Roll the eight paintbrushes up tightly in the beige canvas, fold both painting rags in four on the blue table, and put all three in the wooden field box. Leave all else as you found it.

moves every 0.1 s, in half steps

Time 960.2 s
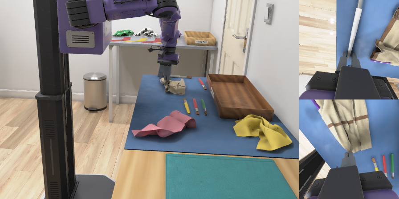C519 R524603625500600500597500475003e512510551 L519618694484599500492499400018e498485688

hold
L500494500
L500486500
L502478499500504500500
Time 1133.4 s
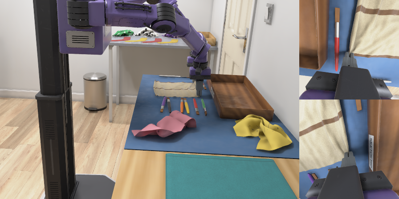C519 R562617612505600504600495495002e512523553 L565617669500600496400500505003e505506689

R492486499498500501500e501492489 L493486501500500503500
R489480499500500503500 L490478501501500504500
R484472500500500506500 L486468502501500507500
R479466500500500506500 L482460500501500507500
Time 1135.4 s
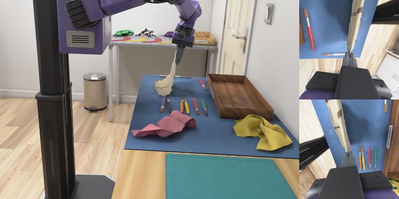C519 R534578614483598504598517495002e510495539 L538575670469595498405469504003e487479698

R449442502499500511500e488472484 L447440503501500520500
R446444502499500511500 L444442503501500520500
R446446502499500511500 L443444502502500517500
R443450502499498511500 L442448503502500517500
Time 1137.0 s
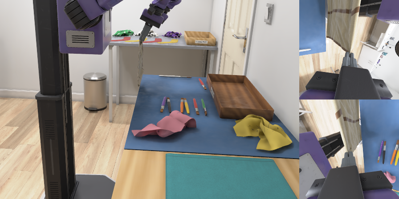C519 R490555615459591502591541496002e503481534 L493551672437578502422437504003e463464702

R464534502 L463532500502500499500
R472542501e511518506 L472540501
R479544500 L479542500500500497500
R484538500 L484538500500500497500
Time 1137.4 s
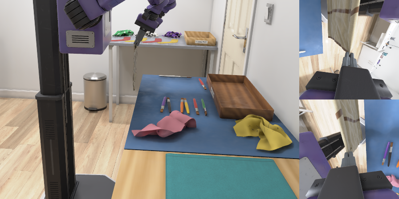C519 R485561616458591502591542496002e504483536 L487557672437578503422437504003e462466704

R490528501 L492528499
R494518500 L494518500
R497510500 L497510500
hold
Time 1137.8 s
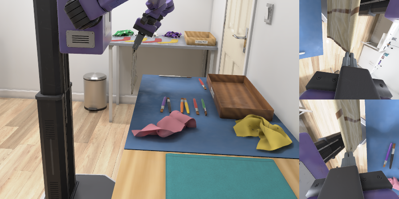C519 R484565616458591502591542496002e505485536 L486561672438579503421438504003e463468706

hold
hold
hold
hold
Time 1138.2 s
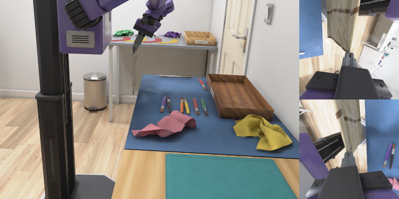C519 R484565616458591502591542496002e505485537 L486561672438579503421438503003e463468706

hold
hold
hold
hold
R500502500 L501502502
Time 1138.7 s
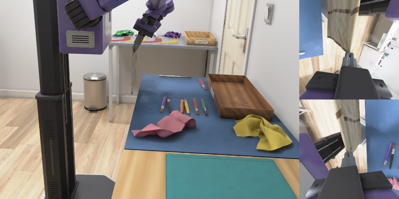C519 R484565616458591502591542496002e505485537 L486561672438579503421438503003e463468706

R502504499 L503504500499500498500
R504508499 L506508500
R507512499502500499500 L507512499499500496500
R511518498500502497500 L510518499499500496500
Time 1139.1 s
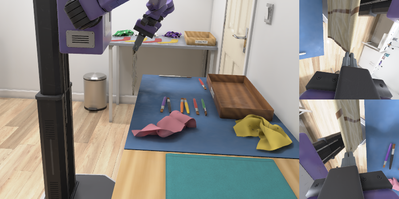C519 R484566616458591502591542496002e505485537 L487562672439579502421439504003e463468706

R514522498 L513522499499500493500
R517528498500500494500 L517528498499498493500
R521532500500500494500 L521530500498498491500e515520514
R526536499502500493500 L526534499496498490500e517524514
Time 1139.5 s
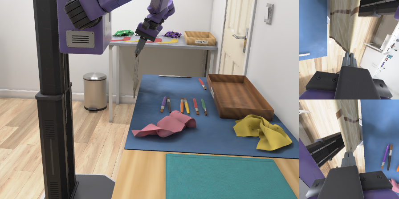C519 R487571616461592503592539496002e506487537 L489567672442582501419442504003e466471707

R530536498502502493500 L530538498498500489500e517524514
R531536497502500493500 L533538498499500487500
R531536497501500492500 L537538497498500486500
R534536497501500492500 L540536497498498486500
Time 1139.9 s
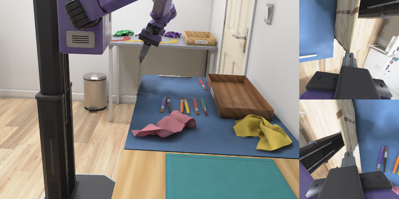C519 R492577615464593503593536496002e507489538 L495573671448585500415448504003e469475709

R534534497501500492500 L541536499498498486500
R536534498501502492500e508516501 L543536500498500486500
R536532498502500490500e507516502 L544534499498500486500
R537532497502500490500e507516502 L544534499498500486500
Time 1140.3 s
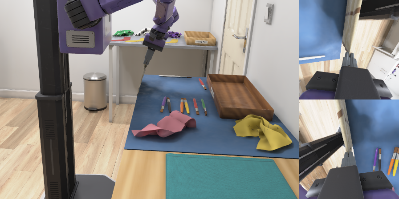C519 R498583615469595504595531496002e508492539 L502579671454589499411454504003e474478709

R537532497501500492500e505514503 L543534497498500486500
R537530497499500490500e505514506 L543534497498500486500
R537530497499500490500 L543534497498500486500
R537532497499500490500 L544534499499498487500
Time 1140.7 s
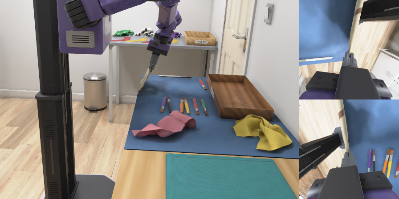C519 R504588615474596504596526496002e509495540 L509585671461592498408461505003e478481709

R540532497501502492500 L543534500498500489500
R540532497501502492500 L543534497499500490500
R540532497501500492500 L543536497499500490500
R540532497499500490500 L543536497501500489500
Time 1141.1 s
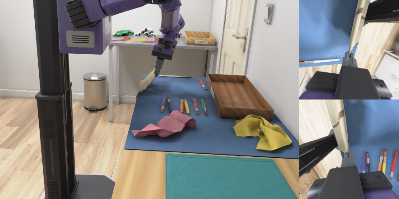C519 R511594615478598505597522495002e510497541 L517591671466594498406467505003e482484707

R540532497 L544536499499500487500
R540532497498500491500 L543534500499500487500
R541532496498500491500 L543534500499500490500
R541530496499500490500 L544532499499500490500e523526493
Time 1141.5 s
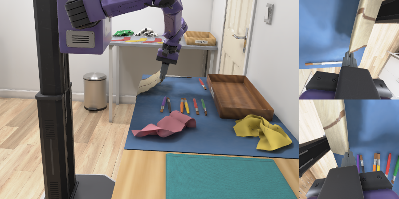C519 R518599614483598504598517495002e511500543 L524597670472596497404473505003e487488706

R543530494501500492500 L544534499499500490500e523526493
R543528497501500492500e505526503 L543532497501500489500e522524492
R543528497501500492500 L544532499501500489500
R544528496499500490500 L546530497501500489500
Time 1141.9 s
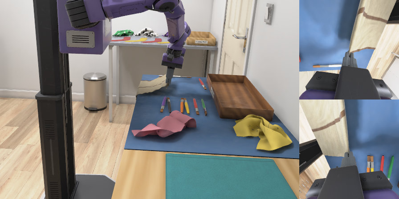C519 R525603614487599504599513495002e512504544 L530602670477597497403477505003e491492704

R544526496499500490500 L546528497499500490500
R546526495498500491500 L546528497498500489500
R547524496498500491500 L547528499498500489500
R548524498499500490500 L548528498499500487500
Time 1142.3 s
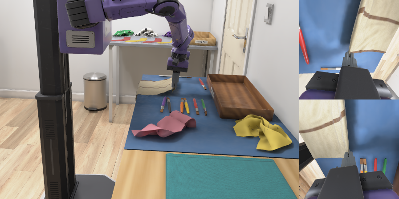C519 R532608614492600504600508495002e512508546 L538607670482598497402483505003e495496702

R548524498499500490500 L550528499501500489500
R549524495499500490500 L551526498501500489500
R550522496501500492500 L550524496501500489500
R550520496501500492500e502530506 L551522498501500489500
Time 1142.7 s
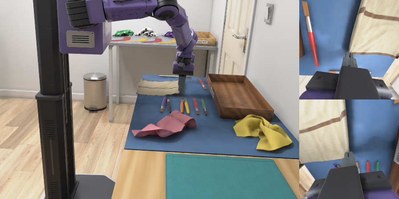C519 R540612613497600503600503495002e513512548 L546612669488599497401489505003e499500699

R551518495499500490500 L550520499499498490500
R551516495 L551518498499500490500
R550512496499500493500 L550514496499500490500
R547510496500500494500 L547512499501500492500
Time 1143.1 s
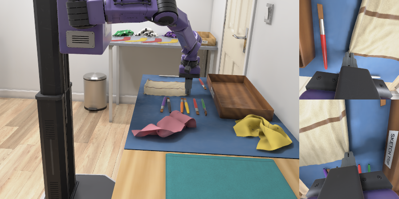C519 R550616613501600503600499496002e513517549 L556616669494600496400495505003e502505696

R543508497500500494500 L543508497499500493500
R537508497500500494500 L537506500500500494500
R533506498 L531506499500500494500
R527504498 L526504499
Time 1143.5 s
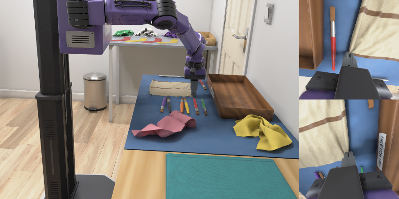C519 R556617613504600504600496496002e512520551 L562617669497600496400498505003e504508693

R521502497 L521504500
R516502497499500498500 L516502500500500497500
R510502499 L511504501
L506502500500500497500
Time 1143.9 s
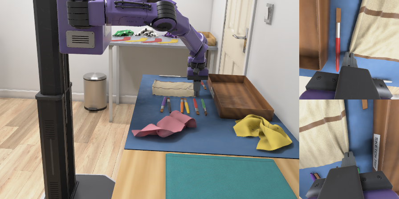C519 R560617612505600503600495496002e512522552 L566617668499600496400499505003e505509692

hold
R502500499
hold
hold
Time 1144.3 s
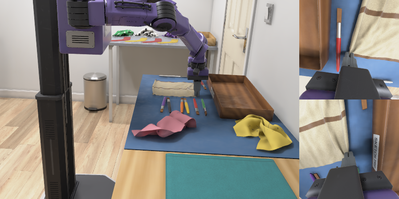C519 R560617612505600503600495496002e512522553 L566617668500600496400500505003e505509692

R504500499502500499510 L498502501500500500510
R507500499500500497520 L496502501500500500513
hold
R503498500500500500500
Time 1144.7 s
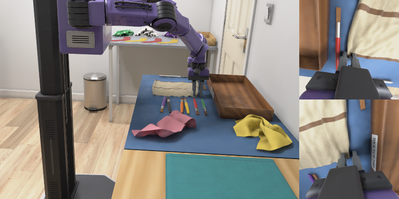C519 R561618612506600503600494496022e512522552 L565618669500600496400500505016e504509692

R503494500 L500496500
R503488497498500501504 L500494500
R504476489 L500488500500498500500
R500466479498498501504 L501484502e494492508
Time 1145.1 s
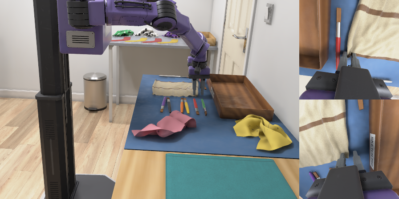C519 R561615611505600503600495496030e512521552 L565617669500600496400500504016e504509693

R495462464e507466457 L501478504e495492510
R486464454500498503500 L504476507502498499503e494488508
R481470445 L506476510e495490507
R474476440498498504505 L508478512
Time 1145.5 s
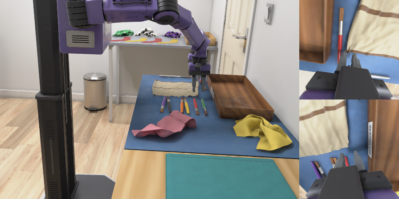C519 R560610605505600503600495497030e513515544 L566613670500600497400500503019e503507694

R473482439 L510482515501498502500
R470486438 L512484516
R470488438 L513486518
R469490437498498504505 L513488521502498499503
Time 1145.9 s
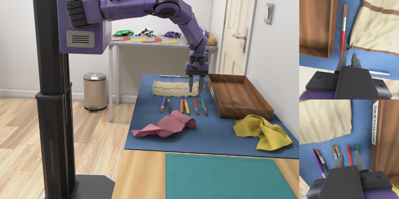C519 R555607593504600502600496498040e513508534 L568610673500600497400500503020e503506695

R469494437 L514490522
R469496437e488480444 L514492522503498500500
R469498437e488484444 L516494521
R469500437498498501505e487486445 L516496521
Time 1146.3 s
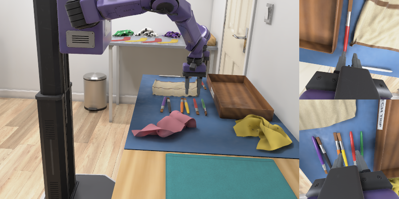C519 R550606583502600502600498498045e511504525 L571609677500600498400500501022e503507695

R469504437e485486449 L517500522502498499500
R470506438497498503503e485490452 L516502521502498499503
R473510444498498504500 L514506519502496499500
R478510450498498504500 L513506515
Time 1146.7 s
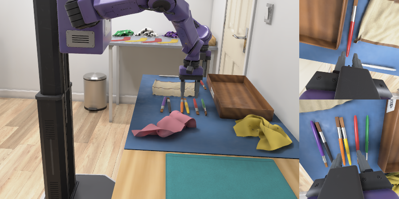C519 R545607572501600501600499500048e509502516 L573609680500600499400500500025e503509694

R486512462 L506510510
R492510475 L505506506
R495506488
R498504494498500501503 L501502502
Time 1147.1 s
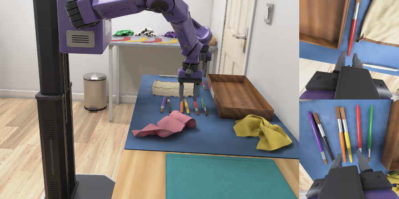C519 R543609568500600500600500500051e507502512 L574610681500600499400500500025e504510694

hold
R500500500
hold
hold
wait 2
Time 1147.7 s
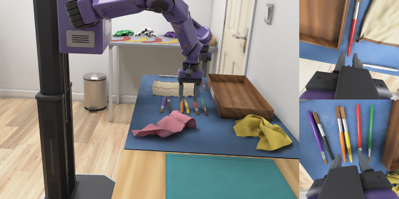C519 R543609568500600500600500500051e507502513 L574610681500600499400500500025e504511694

R499502498500500500497 L500502500501498502500
R497504497500502500500 L499506498
R495510494500504500500 L499512498
R491516492500506500500 L499516498500498500500
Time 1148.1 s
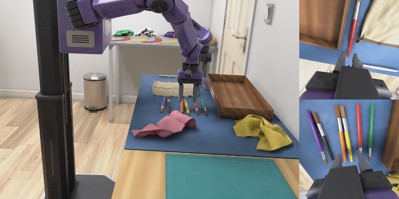C519 R543610568500600500600500499048e508502513 L574612681500600500400500499025e504511693

R489520491500506500500 L499518498
R491522492500506500500 L499518498
R492524494500504500497 L499520498500498500500
R493526495500504500500 L497520500
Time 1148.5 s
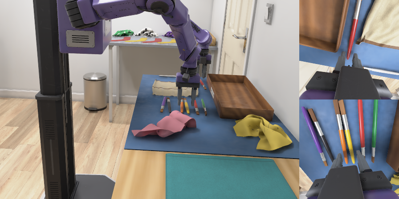C519 R541614566500600500600500496045e508503513 L574615681500600500400500498025e505513693

R495526494500504500500 L497520500500498500500
R496526495 L499518498
R497520497502504499500 L499516498500498500500
R500516500 L500512500
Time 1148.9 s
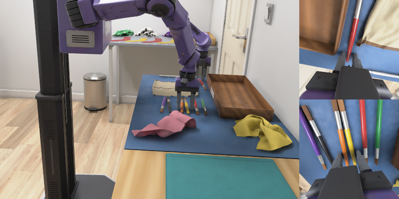C519 R541618566500600500600500494045e509505513 L573618681499600500400499497025e505515692

R500510500 L500508500
hold
hold
hold
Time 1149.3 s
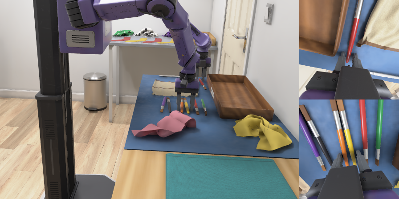C519 R541619566500600500600500493045e509506514 L574619681500600500400499496025e506516692

R499500498500500500497 L500498500500500500496
hold
R500500500500500500497
L500500500
